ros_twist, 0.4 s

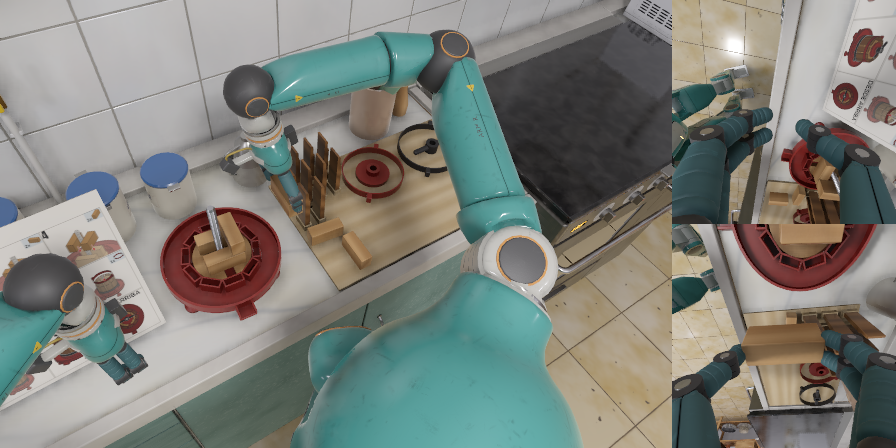R 423 -204 250, -8 -19 -98, 94 -35 -1, 72, tips 0 -45 146, 12 44 146, -12 44 146. L 399 166 222, 2 -8 -100, 98 -19 4, 22, tips 0 20 145, 12 -19 147, -12 -19 146. Base. Camera 26 197 924, 33 -48 -81, -77 -64 6

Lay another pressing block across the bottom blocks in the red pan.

right_twist: {linear: {x: 0.127, y: 0.185, z: 0.072}, angular: {x: 0.00, y: 0.00, z: -0.03}}
right_gripper: {position: 0.057}
right_thumb: {thumb_x: 0.000, thumb_y: 0.000, thumb_z: 0.000}
right_index: {index_x: 0.000, index_y: 0.000, index_z: 0.000}
right_middle: {middle_x: 0.000, middle_y: 0.000, middle_z: 0.000}
left_twist: {linear: {x: 0.000, y: 0.000, z: 0.000}, angular: {x: 0.00, y: 0.00, z: 0.00}}
left_gripper: {position: 0.022}
left_thumb: {thumb_x: 0.000, thumb_y: 0.000, thumb_z: 0.000}
left_index: {index_x: 0.000, index_y: 0.000, index_z: 0.000}
left_middle: {middle_x: 0.000, middle_y: 0.000, middle_z: 0.000}
cmd_vel: {linear: {x: 0.000, y: 0.000}, angular: {z: 0.000}}
